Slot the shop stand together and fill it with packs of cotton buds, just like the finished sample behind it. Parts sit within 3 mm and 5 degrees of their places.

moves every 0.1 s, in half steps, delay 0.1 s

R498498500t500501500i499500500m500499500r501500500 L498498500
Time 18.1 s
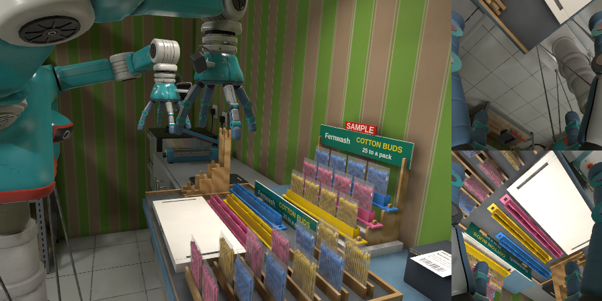C512 R498515384500600500456500590126t500427623i572500623m500572623r428500623e452475330 L456530476500600500543500410126t500573623i573500623m500427623r427500623e410484531

R498496502t500509500i491500500m500491500r509500500 L491494507500498500500
R495496505t500512500i488500500m500488500r512500500 L481490517500494500500
R490494515500498500500t500511499i489500499m500489499r511500499 L464484539500488500500
R487492522t500508499i490500499m500490499r510500499 L444478560500480500500
R486490528500496500500t500506500i489500500m500489500r511500500 L432474575500474500500
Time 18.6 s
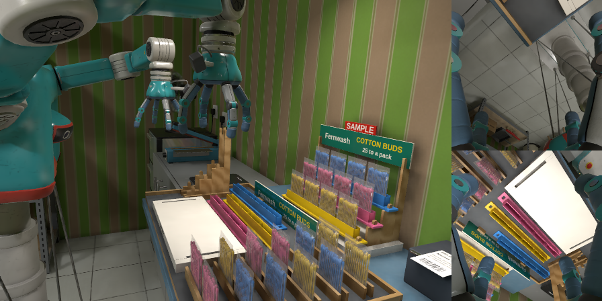C512 R497515387500600500456500590106t500440623i559500623m500559623r441500623e452475330 L451528482500600500549500413126t500573623i573500623m500427623r427500623e408483536

R484492528t500505500i488500500m500488500r512500500 L427472580500474500500
R484492528500496500500t500505500i488500500m500488500r512500500 L425470582500474500500
R484492528t500506500i488500500m500488500r512500500 L425470582500472502500
R483490530500498500500t500508500i488500500m500488500r512500500 L425472582500472502500
R483492530500496500500t500509500i488500500m500488500r512500500 L425472584500474500500
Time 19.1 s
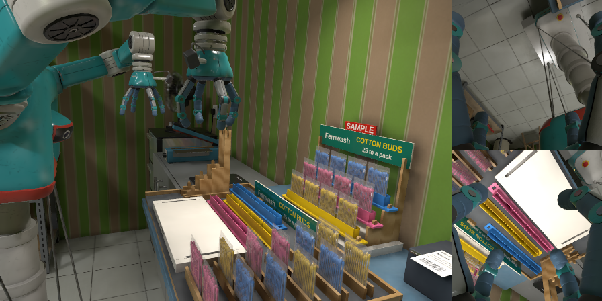C512 R493513395500600500453500588077t500450623i541500623m500541623r459500623e455473335 L429520506500600500572500430126t500573623i573500623m500427623r427500623e386479563

R484492528500496500500t500509500i495500500m500495500r505500500 L427470582500474500500
R484490528500496500500t500511500i495500500m500495500r505500500 L427470580500474502500
R484490528t500512500i496500500m500496500r504500500 L427470580502474502500
R486492528500496500500t500504499i491500498m500491498r509500498 L430472578502474502500e394488533
R489494523t500514496i476500492m500476492r524500492 L442478562500480500500
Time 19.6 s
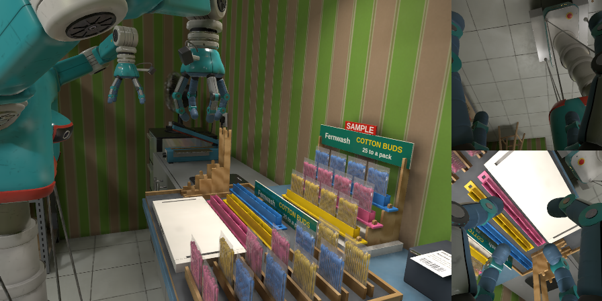C512 R489511403500600500450500587054t500465623i533500623m500533623r467500623e457472338 L411514526500600500586500448126t500573623i573500623m500427623r427500623e364477574

R492496513t500505500i494500499m500494499r506500499 L460484540500486500500
R495496505t500514497i487500495m500487495r513500495 L481490521
R498498502t500496502i513500504m500513504r487500504 L495494507
L498498502500498500500
L498498500
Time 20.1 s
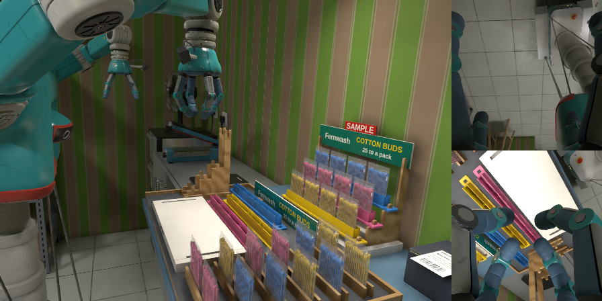C512 R488511406500600500449500586035t500474622i522500621m500522621r478500621e459471341 L404511535500600500590500456126t500573623i573500623m500427623r427500623e349476578

L498498498500500500500
hold
hold
R498494498 L498496498
L498494498
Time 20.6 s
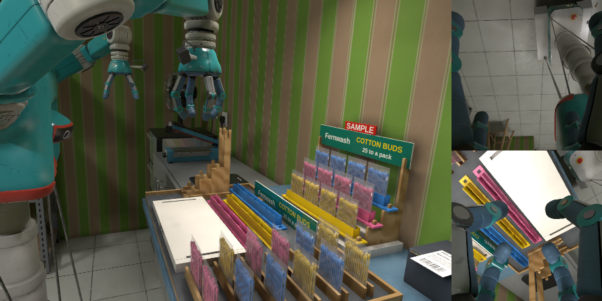C512 R488511406500600500449500586049t500469623i531500623m500531623r469500623e459471341 L404511534500600500590500456126t500573623i573500623m500427623r427500623e349476578

hold
hold
L498498500
B505500500
B519500500
B532500499
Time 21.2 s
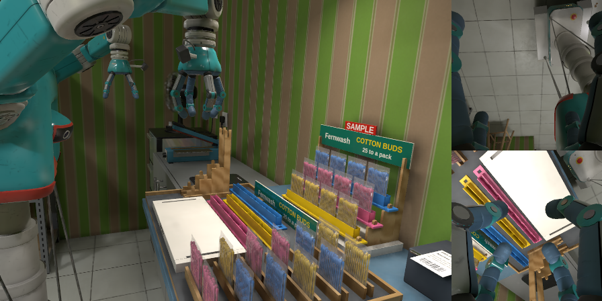C512 R488510406500600500449500586049t500468623i532500623m500532623r468500623e462471342 L405510535500600500590500456126t500573623i573500623m500427623r427500623e353476579

B539500499
B537500499
B525500499
hold
hold
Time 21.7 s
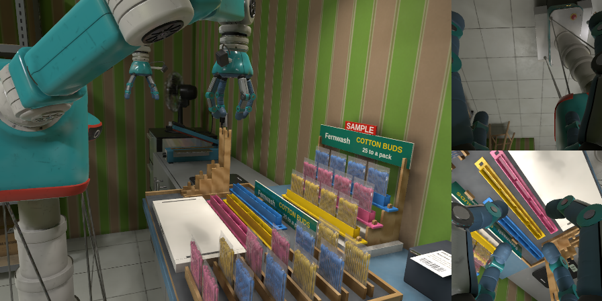C512 R505511414499600500449500586049t500468623i532500623m500532623r468500623e475471348 L421511543499600500590501456126t500573623i573500623m500427623r427500623e365476585

hold
hold
hold
hold
hold
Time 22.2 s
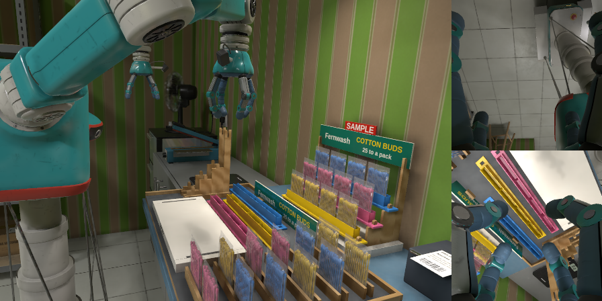C512 R505511414500600500449500586049t500468623i532500623m500532623r468500623e475471349 L421511543500600500590500456126t500573623i573500623m500427623r427500623e366476586

hold
hold
hold
R490506513500496498500t500501500i499500500m500499500r501500500
R482518528501492496500
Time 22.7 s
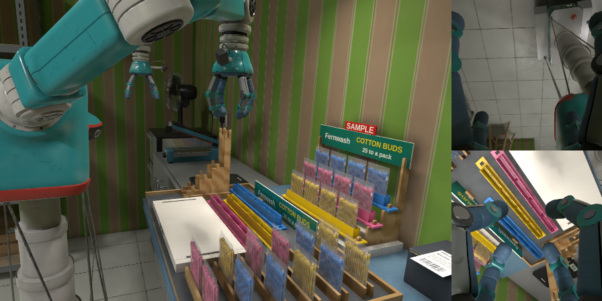C512 R504511414500600500449500586049t500468623i532500623m500532623r468500623e475471349 L421511542500600500590500456126t500573623i573500623m500427623r427500623e366476586

R474532549501486492500
R466542566501482490500
R461548571500480488500
R460550575500480488500
R462550577502480488500
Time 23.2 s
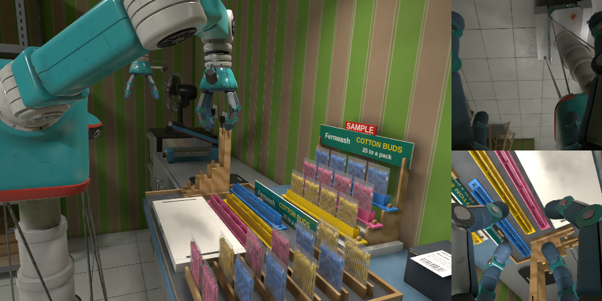C512 R497520427508600501438504579048t500469623i531500623m500531623r469500623e480472356 L421511542500600500590500456126t500573623i573500623m500427623r427500623e366476586

R466550576502480488500
R472550577502478488500e525508575
R480550580502478488500
R490550583502478488500
R498552583502480488500
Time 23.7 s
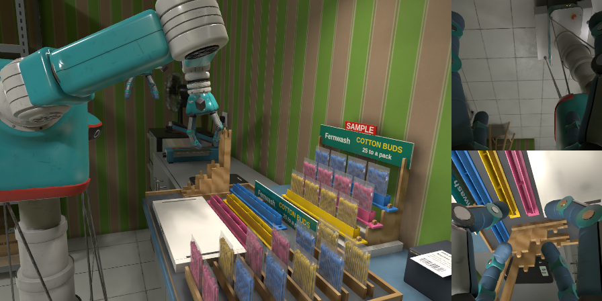C512 R490535449519598504425512565048t500469623i531500623m500531623r469500623e487475376 L421511542500600500590500456126t500573623i573500623m500427623r427500623e366476586

R504550581502480488500
R506548580502480488500
R506548580502480488500
R505546576502480488500
R503534559501484490500e496520554
